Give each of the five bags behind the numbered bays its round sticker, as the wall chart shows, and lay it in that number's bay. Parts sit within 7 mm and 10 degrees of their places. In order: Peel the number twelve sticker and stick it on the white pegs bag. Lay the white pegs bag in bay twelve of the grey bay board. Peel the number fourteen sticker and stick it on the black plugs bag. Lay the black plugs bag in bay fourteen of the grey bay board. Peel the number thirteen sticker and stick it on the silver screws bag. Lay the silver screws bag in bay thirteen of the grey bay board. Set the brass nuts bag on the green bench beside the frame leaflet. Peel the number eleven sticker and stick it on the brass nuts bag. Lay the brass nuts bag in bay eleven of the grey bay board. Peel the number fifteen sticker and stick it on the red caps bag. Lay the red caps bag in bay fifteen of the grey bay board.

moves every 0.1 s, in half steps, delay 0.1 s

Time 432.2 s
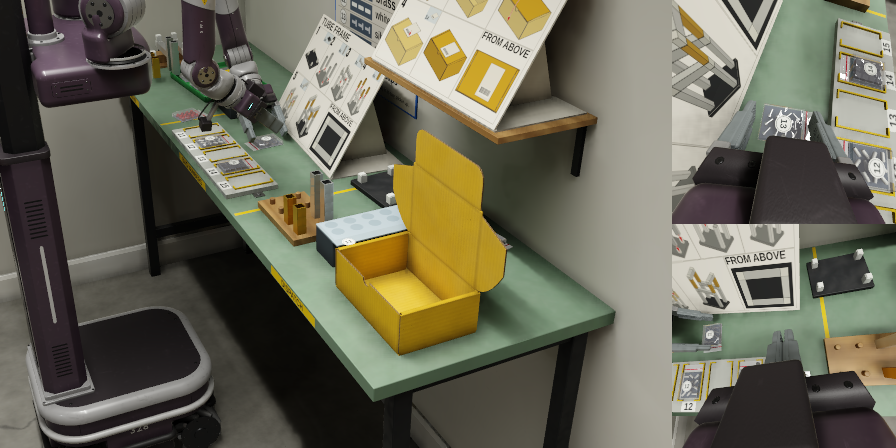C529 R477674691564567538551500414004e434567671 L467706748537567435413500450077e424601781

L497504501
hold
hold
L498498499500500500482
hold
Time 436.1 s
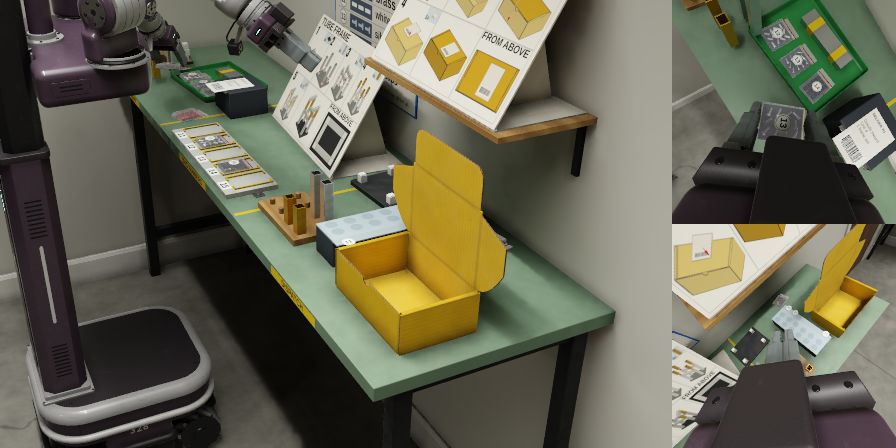C529 R499622639578559481476500403004e411538672 L391683824511580559599497486062e392568795

L404518553514442508500
L401518550516442509500
L402518543517446507500
L411514536515452506500
L424510531516460504500
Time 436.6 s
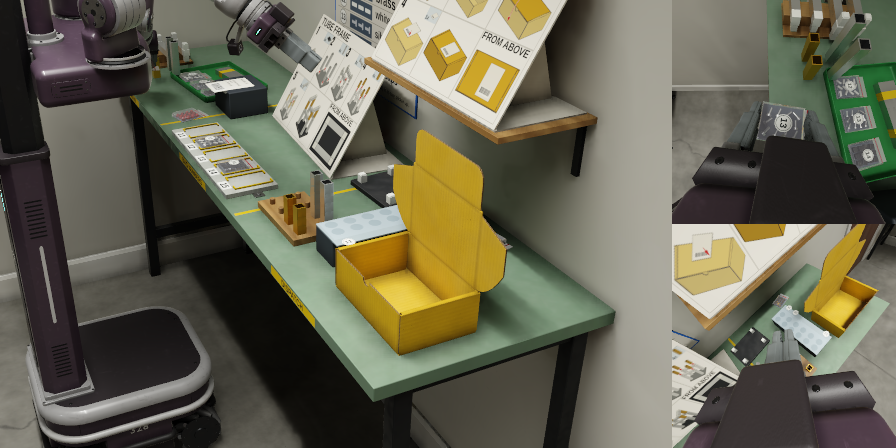C529 R499622639578559481476500403004e411538672 L366687836475571565594501535062e388577807

L445508523512470503500
L463506515507480503500
L482502508
L494500504502498501500
hold
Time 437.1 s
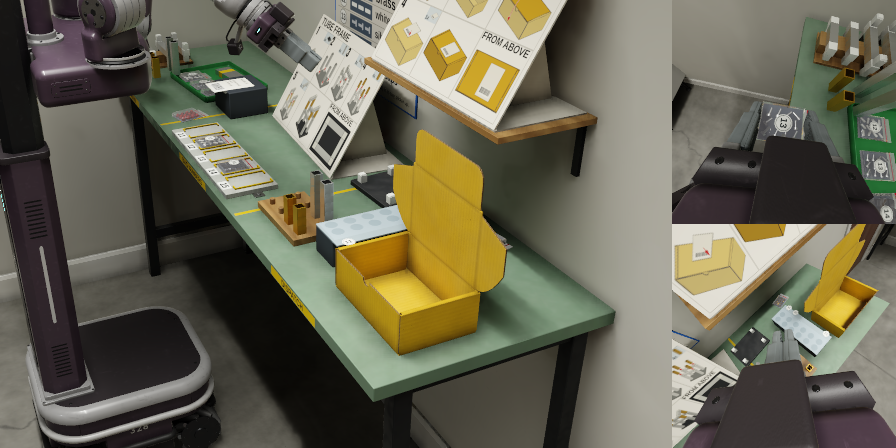C529 R499621639578559481476500403004e411538672 L357689840463567564587501549062e385581811

L500498500
hold
hold
R501500498
L503500499
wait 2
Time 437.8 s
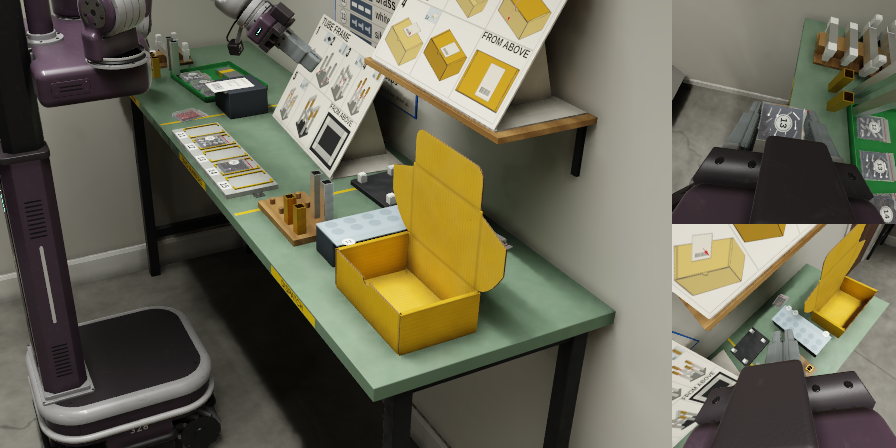C529 R499622638578559481476500403004e411538672 L357689840463567565587501549062e385582811

L498498499
hold
B500498500
B500493499
B501485499
B502476499
